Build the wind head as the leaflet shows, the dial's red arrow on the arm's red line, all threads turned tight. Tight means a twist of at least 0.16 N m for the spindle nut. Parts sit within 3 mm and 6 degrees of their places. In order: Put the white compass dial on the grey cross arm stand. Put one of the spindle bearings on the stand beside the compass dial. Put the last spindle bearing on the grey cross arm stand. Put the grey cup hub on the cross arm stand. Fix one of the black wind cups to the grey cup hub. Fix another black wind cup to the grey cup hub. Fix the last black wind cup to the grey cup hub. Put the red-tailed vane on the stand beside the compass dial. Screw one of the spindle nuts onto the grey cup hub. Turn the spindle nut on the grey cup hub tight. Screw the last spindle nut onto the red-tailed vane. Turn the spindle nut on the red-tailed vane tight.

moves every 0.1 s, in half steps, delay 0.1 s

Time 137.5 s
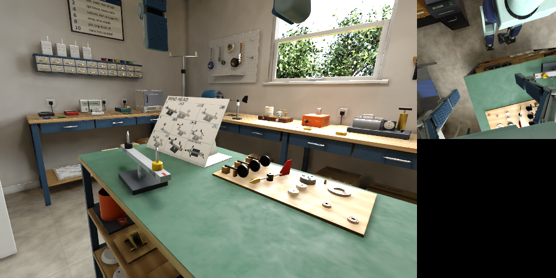C513 R497489298501600500429500570138e410409292

hold
B501498500
B503492499
B506484498
B509476497
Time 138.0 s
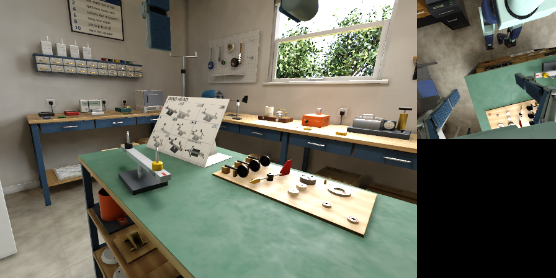C513 R499489297501600500429501571138e413409291

B511471496
B511469496
B511469497
B510472497
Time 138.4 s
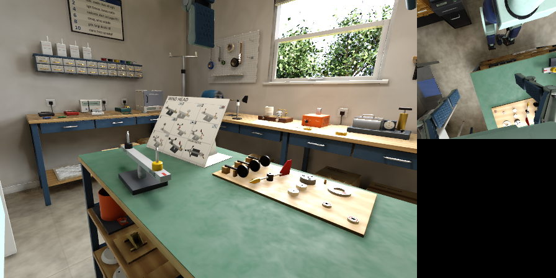C513 R511489290501600500430500571138e422409287

B509477497
B506484498
B503492499
hold
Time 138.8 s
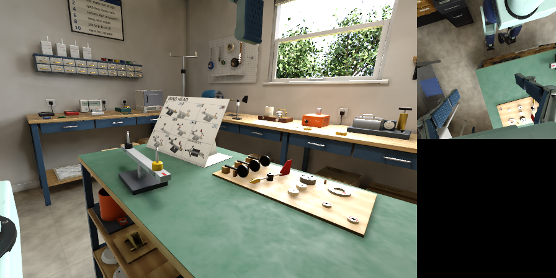C513 R520489286500600500430500572138e432409282

hold
hold
hold
hold
R500494500
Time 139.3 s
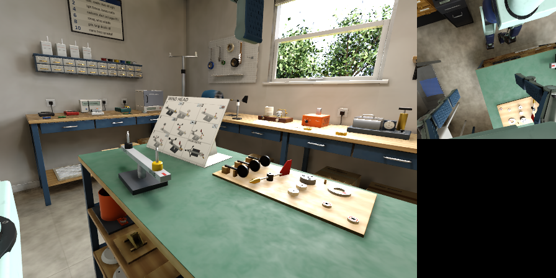C513 R520489286501600500430500572138e432409282

R500480500e500482500
R500464500e500464500
R500454500e500456500
R500454500e500458500
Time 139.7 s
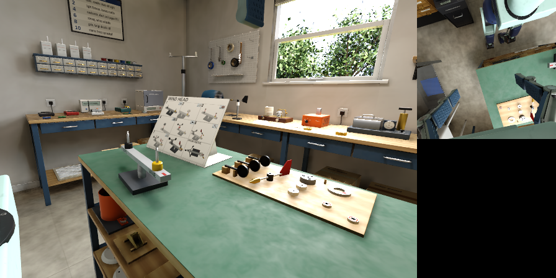C513 R520484286501600500430500572138e432405282

R500460500e500458500
R500476500e502464500
hold
hold
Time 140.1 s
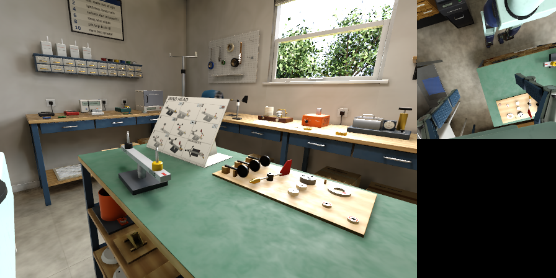C513 R520476286501600500430500572138e433396282

hold
hold
hold
R512506516499490502460
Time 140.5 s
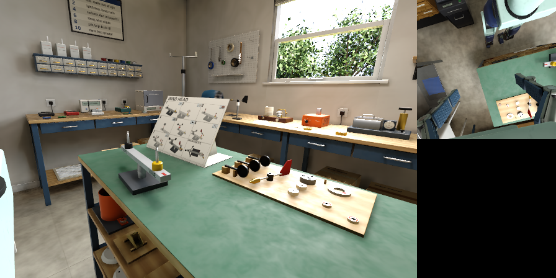C513 R520476286501600500430500572138e433396282

R524516533497480503460
R539526551495470503460
R545530561495462503460
R552536572495456503463
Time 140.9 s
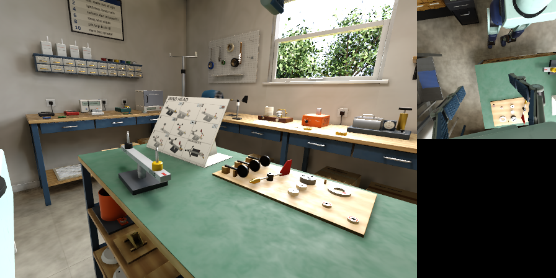C513 R526480294498600497419500559108e439396283

R557538577493454504500
R558540581493452504500
R557538579492454502500
R559538579492452500500
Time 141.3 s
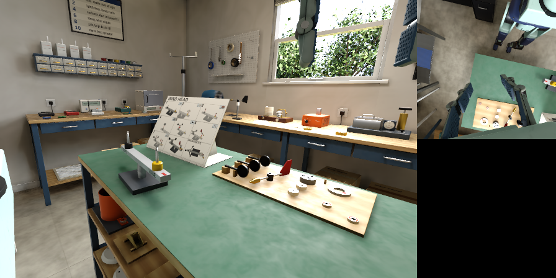C513 R538488310497600491404499528078e457398288

R560540580492450500500
R559540579492452500500
R559540579493452497500
R557538579493452496500
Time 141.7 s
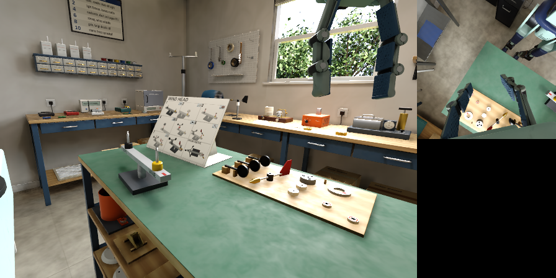C513 R552498330501598483401499487078e478407299

R559538579493452496500
R559538579493452496500
R559538579492452494500
R559538577494452493500
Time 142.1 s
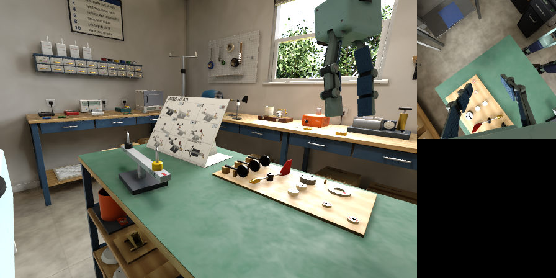C513 R563505345509597479410499457078e488416307

R559538579494452493500
R561538578494452491500
R561538578496452491500
R559540579496450491500
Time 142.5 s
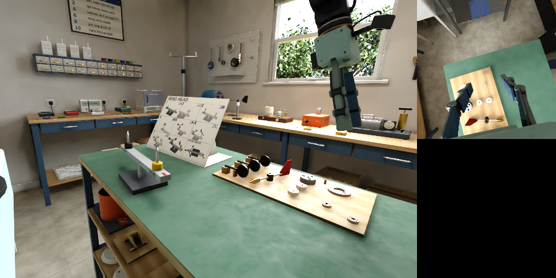C513 R576513362521596479431499428078e497428318

R559546575496450491500
R556554573497450488500
R553562568497454488500
R545572559500464492500
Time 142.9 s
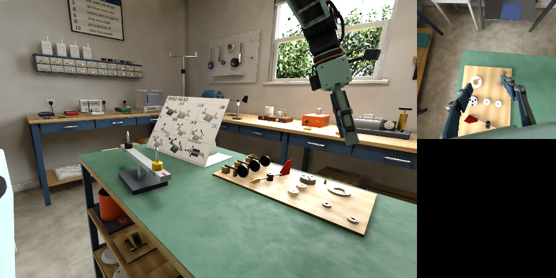C513 R588525378533593485461499408078e503443327

R539582551501478494500
R531590538501488496500
R523592528
R516584515
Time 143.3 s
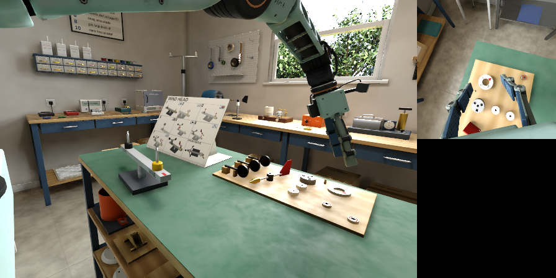C513 R596545389537592490476499403078e507467336

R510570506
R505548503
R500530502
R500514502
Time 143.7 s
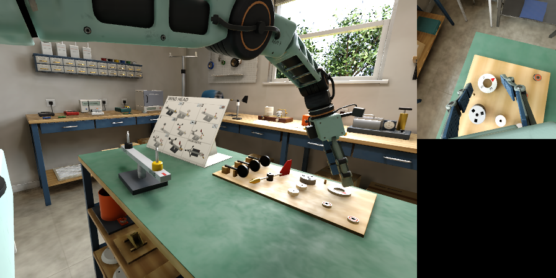C513 R597556390537592490475500403078e508475337

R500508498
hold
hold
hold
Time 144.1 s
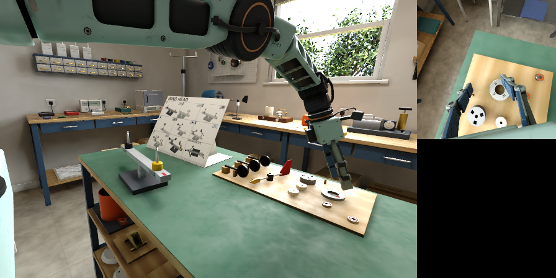C513 R597558389538592490475500403078e508475337

hold
hold
R495500495502494508500
R487502487504488516500
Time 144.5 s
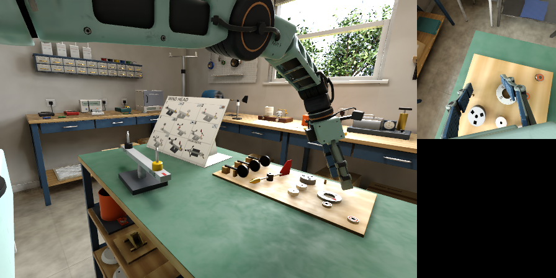C513 R596558389536593491477500403078e508475337

R485500481505486521500
R483500481505486523500
R487502487503490520500
R491502490501494512500
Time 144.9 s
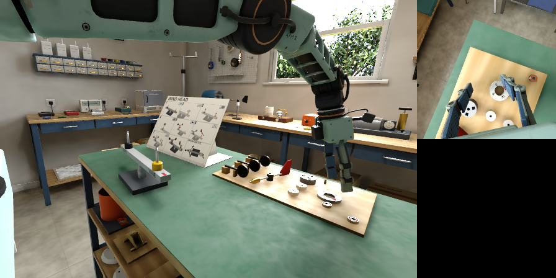C513 R593558386522597497487500401078e512474332

R495502495501496506500
R497500497
hold
R500500500499500502500
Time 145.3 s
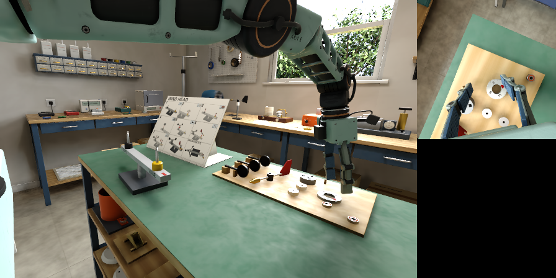C513 R592558385520598498489501401078e513474330

hold
R500502500500500500500
R500500500
hold
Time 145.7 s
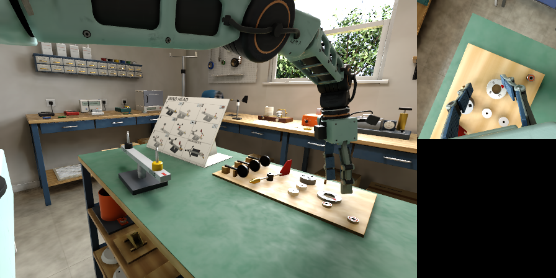C513 R592558385519598498489500401078e512476331

R498500499500498502500
R488500494499492506500
R481500488501484512500
R476502483502478516500
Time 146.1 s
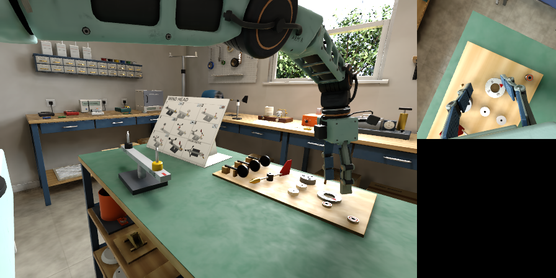C513 R590558384515599499495500400078e513474329

R475502481500478516500
R478500487499482515500
R484500491500488510500
R492502494499494506500
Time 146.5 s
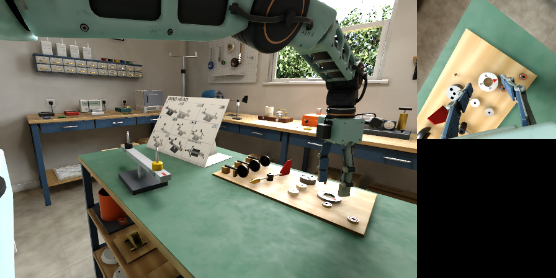C513 R586558381506600501507500400078e515473326

R497500497
R498502500
hold
hold
R500500500
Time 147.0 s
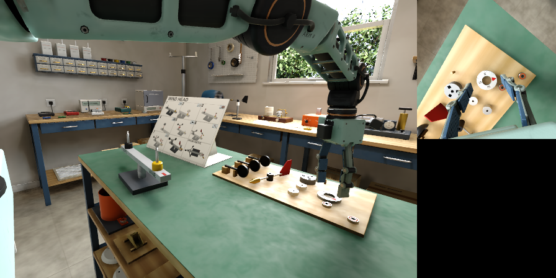C513 R585559380504600500509500400078e515474326

R500504500
R500506500500498500500
R500510500
R500510500
R500512500
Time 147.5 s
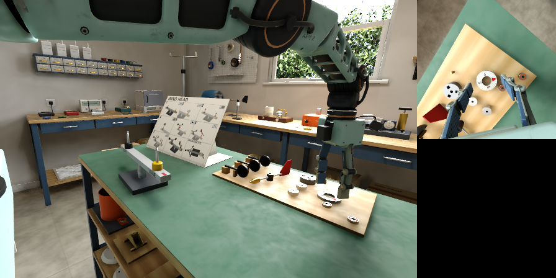C513 R585560380504600500510500400078e515474326

R500512500
R500510500
R500510500
R498510500
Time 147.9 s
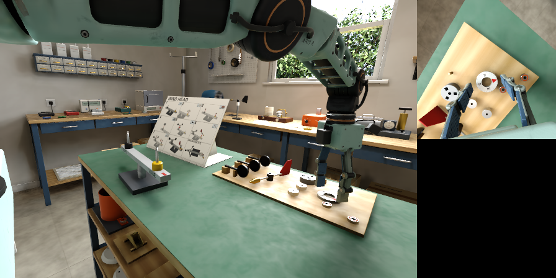C513 R585562380504600500510500400078e515476326

R500510500
R500510500
R500512500
R500510500
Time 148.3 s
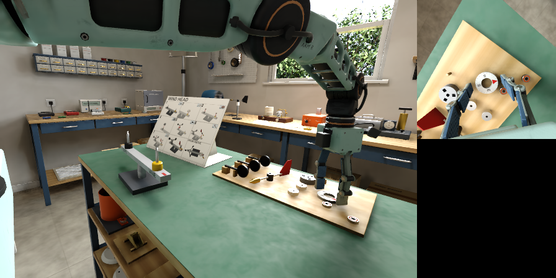C513 R585565380504600500510500400078e515477326

R500510500
R500512500
R500500500
hold
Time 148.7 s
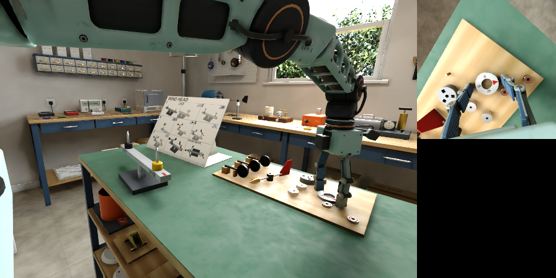C513 R585566380504600501510501401078e515478326

hold
hold
hold
hold
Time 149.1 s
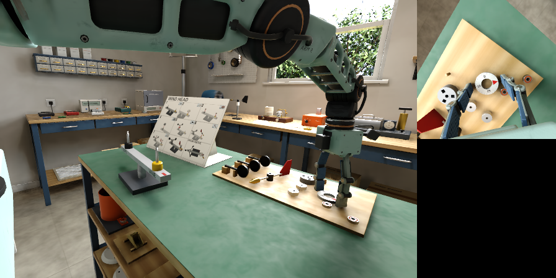C513 R585566380504600500510500400078e515478327

R500498500
R500496500500500500470
R500496500
hold
hold
